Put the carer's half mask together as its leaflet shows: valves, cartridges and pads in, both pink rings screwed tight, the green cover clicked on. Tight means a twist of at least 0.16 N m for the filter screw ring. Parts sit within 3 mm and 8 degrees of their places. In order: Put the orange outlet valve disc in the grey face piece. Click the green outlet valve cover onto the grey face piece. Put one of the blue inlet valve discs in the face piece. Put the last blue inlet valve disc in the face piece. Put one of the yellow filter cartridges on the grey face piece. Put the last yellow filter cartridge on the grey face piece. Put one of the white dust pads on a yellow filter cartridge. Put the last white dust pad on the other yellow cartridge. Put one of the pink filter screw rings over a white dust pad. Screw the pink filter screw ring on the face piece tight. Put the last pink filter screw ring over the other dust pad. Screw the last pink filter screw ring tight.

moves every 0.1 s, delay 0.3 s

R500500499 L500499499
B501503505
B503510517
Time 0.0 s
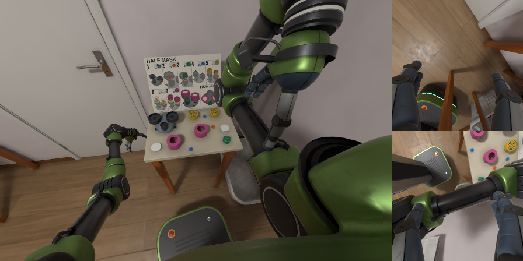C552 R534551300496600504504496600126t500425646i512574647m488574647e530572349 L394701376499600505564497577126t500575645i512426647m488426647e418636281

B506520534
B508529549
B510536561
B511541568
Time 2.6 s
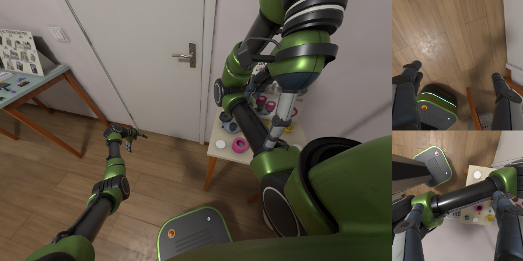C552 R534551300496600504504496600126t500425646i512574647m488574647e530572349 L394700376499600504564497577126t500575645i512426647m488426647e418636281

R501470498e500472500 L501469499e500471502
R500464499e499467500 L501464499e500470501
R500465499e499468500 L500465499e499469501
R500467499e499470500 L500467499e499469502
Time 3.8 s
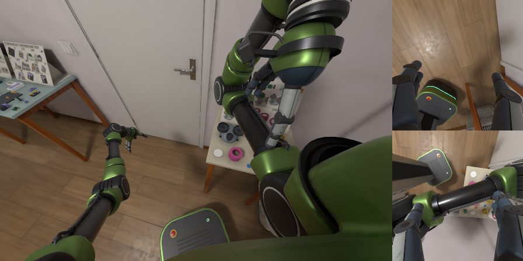C552 R534549300496600504504496600126t500425646i512574647m488574647e530571350 L394699376499600504564497577126t500575645i512426647m488426647e418637281

R501469498e499472500 L500469499e499469502
R501470498e500472500 L500469499e499469502
R501470499e500473500 L500470499e499469502
R500472499e500475500 L500471499e499469502
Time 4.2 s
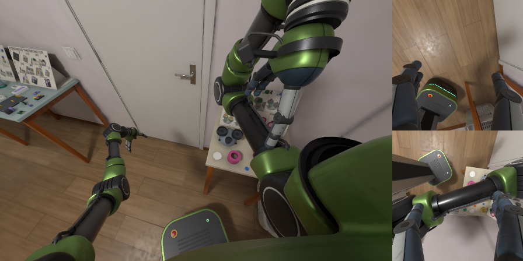C552 R534549300496600504504496600126t500425646i512574647m488574647e530571349 L395699376499600504564497577126t500575645i512426647m488426647e418637280

R500472499e499475500 L500471499e499469502
R500471499e499474500 L500471499e499469502
R500471498e499473500 L501471499e499469502
R501471498e499473500 L501471499e499469502
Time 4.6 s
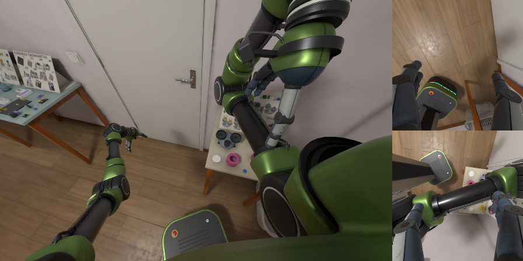C552 R534549300496600504504496600126t500425646i512574647m488574647e530571350 L394699376499600504564497577126t500575645i512426647m488426647e418637280

R501473498e500476500 L501473499e499469502
R501477499e500480499 L500476499e499469503
R500483499 L500482499e499475503
R500490499
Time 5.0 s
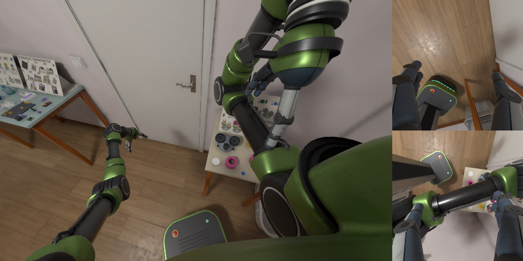C552 R534549299497600504504496600126t500425646i512574647m488574647e530570349 L395699376499600504564497577126t500575645i512426647m488426647e418636280

hold
hold
hold
hold
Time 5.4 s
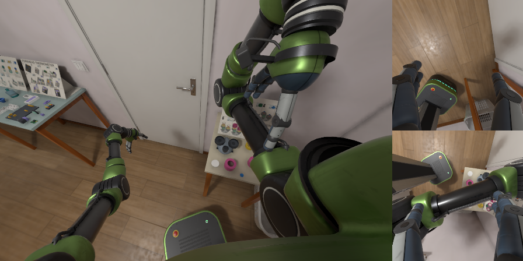C552 R534551299496600504504496600126t500425646i512574647m488574647e530572349 L394701376499600504564497577126t500575645i512426647m488426647e418636281

R501497498 L501496499
R501492498e500495500 L501492499e499491502
R501486499e500489500 L501486499e499484502
R500480499e499483500 L500479499e499477502
R500474499e499477500 L500473499e499473502
R500468498e499471500 L500467499e499471502
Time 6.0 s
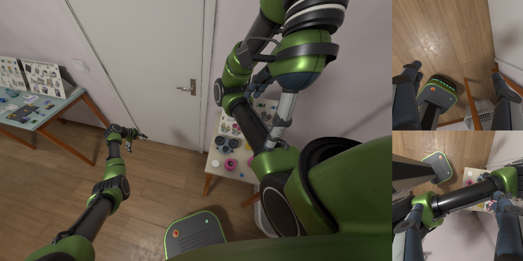C552 R534550299496600504504496600126t500425646i512574647m488574647e530572349 L394700376499600504564497577126t500575645i512426647m488426647e418636280

R501465498e499468500 L500465499e499470502
R501467498e499470500 L500466499e499470502
R501469498e500472500 L501468499e499470502
R500470499e499474500 L501470499e499470502
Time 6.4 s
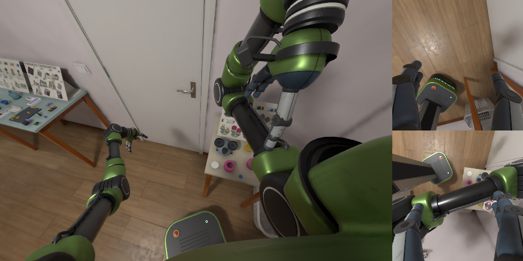C552 R534550299496600504504496600126t500425646i512574647m488574647e530571349 L394700376499600505564497577126t500575645i512426647m488426647e418636280

R500472499e499475500 L501471499e499470502
R500473499e499476500 L500472499e499470502
R501472498e499475500 L500471499e499470502
R501472498e500475500 L500472498e499470502
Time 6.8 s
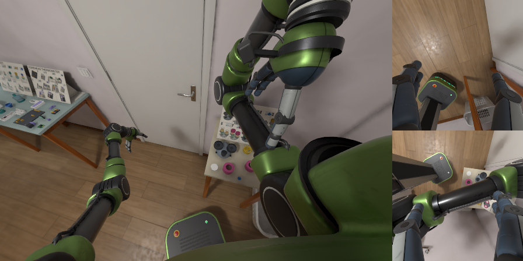C552 R534549299497600504504496600126t500425646i512574647m488574647e530570349 L394699376499600505564497577126t500575645i512426647m488426647e418636280

R501472498e500475500 L500472498e499469502
R500471499e499475500 L501471498e499469502
R500470499e499474500 L501470499e499468503
R500469499e499472500 L501469499e499468503
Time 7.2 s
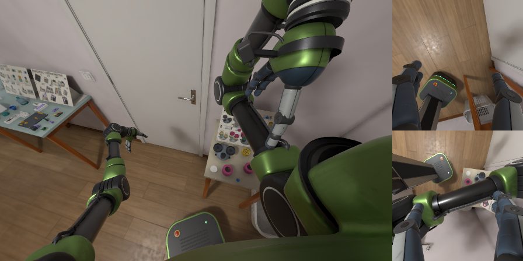C552 R534549299497600504504496600126t500425646i512574647m488574647e530570349 L394699376499600505564497577126t500575645i512426647m488426647e418636280

R501470498e499472500 L500469499e499468503
R501470498e499473500 L500469499e499468503
R501471498e500474500 L500470499e499468503
R500471498e499474500 L500470499e499468503
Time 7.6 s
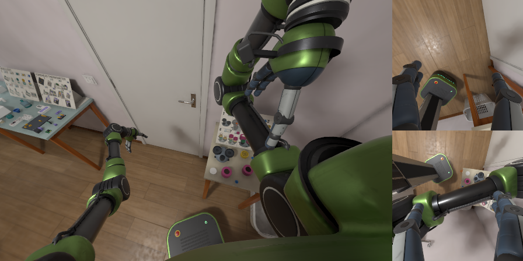C552 R534549299496600504504496600126t500425646i512574647m488574647e530570349 L395699376499600504564497577126t500575645i512426647m488426647e418636280

R500471499e499474500 L501470499e499469502
R500472499e499475500 L501471499e499469502
R501471499e499474500 L501471499e499469502
R501473498e500476500 L500472498e499469503
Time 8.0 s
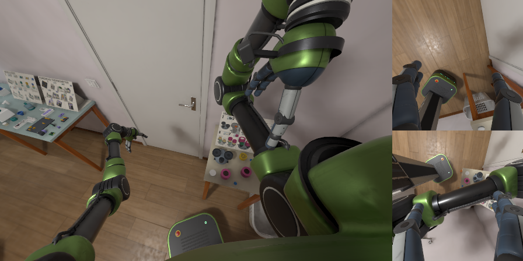C552 R534549299497600504504496600126t500425646i512574647m488574647e530570349 L394699376499600504564497577126t500575645i512426647m488426647e418636280

R501476498e500479499 L500475498e499468503
R500482498e499485499 L500481498e499473503
R500488498 L501488499
hold
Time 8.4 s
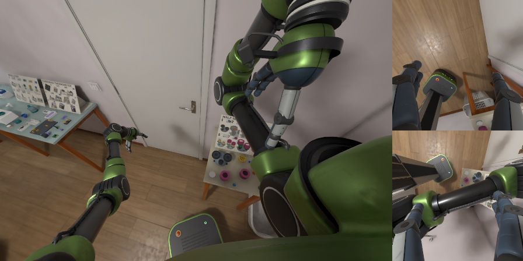C552 R534549299497600504504496600126t500425646i512574647m488574647e530570349 L395699376499600504564497577126t500575645i512426647m488426647e418636280

hold
L500498499
hold
hold
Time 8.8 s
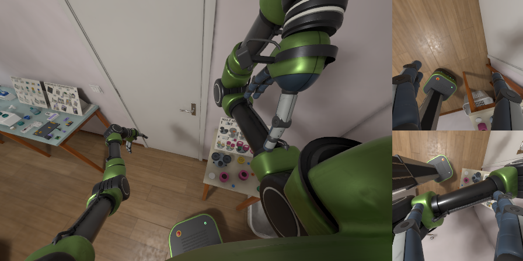C552 R534551299496600504504496600126t500425646i512574647m488574647e530572349 L395701376499600504564497577126t500575645i512426647m488426647e418636280

R506502503492498498500t500506500i500494500m500494500
R511506509482496497500t500512500i500488500m500488500
R518511517470494496500t500511500i500489500m500489500
R523515524460492496500t500511499i500490499m500490499
R529520528452491498500t500511499i500489499m500489499
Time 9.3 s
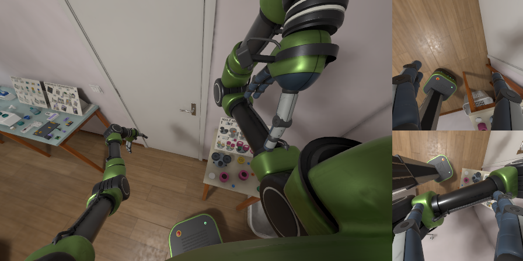C552 R534551300497600501503499600124t500429646i512570647m488570647e532576349 L395701376499600505564497577126t500575645i512426647m488426647e418636280

R534524530447491501500t500511500i500489500m500489500
R540529532442493505500t500512500i500488500m500488500
R545533532437495509500t500513500i500487500m500487500
R549537532435497513500t500512500i500488500m500488500
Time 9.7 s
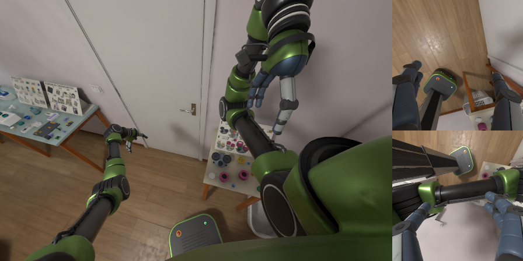C552 R540555305502594466497534594098t500442645i512557647m488557647e538594346 L394701376499600505564497577126t500575645i512426647m488426647e418636280

R553541532434500516500t500512500i500488500m500488500
R556545531435502518500t500512500i500488500m500488500
R558548529436505520500t500512500i500488500m500488500
R559549525439506521500t500512500i500488500m500488500
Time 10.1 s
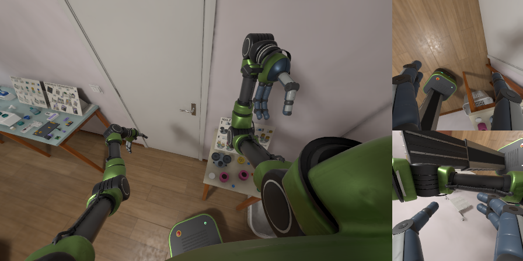C552 R555564315498546411485588545065t500458645i512541647m488541647e552630323 L394701376499600505564497577126t500575645i512426647m488426647e418636280

R558550522443507521500t500512500i500488500m500488500
R558551519446507520500t500512500i500488500m500488500
R558552518448506520500t500504499i500497499m500497499
R558553516451505520500t500514495i500489497m500489497
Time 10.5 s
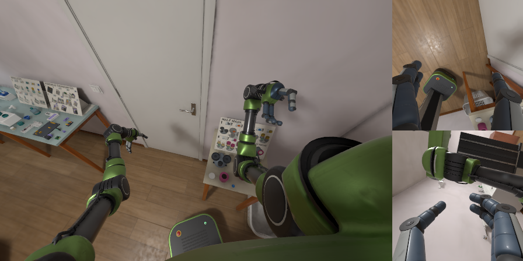C552 R570576323491486401468594489041t500471646i512528647m488528647e556645304 L394700376499600504564497577126t500575645i512426647m488426647e418636280

R557553515454505520500t500502500i500498500m500498500
R555553513457504520500t500512496i500490498m500490498
R553553512459503520500t500497502i500500501m500500501
R551553510462502521500t500506498i500495498m500495498
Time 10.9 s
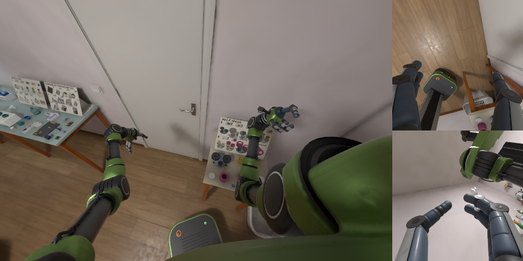C552 R589590330494433426447565446019t500482644i512518646m488518646e555655281 L394700376499600505564497577126t500575645i512426647m488426647e418636280

R550554509463501521500t500514494i500488496m500488496
R549555509465500522500t500496502i500502501m500502501
R548557508466499522500
R546558508467498523500i500508503m500508503
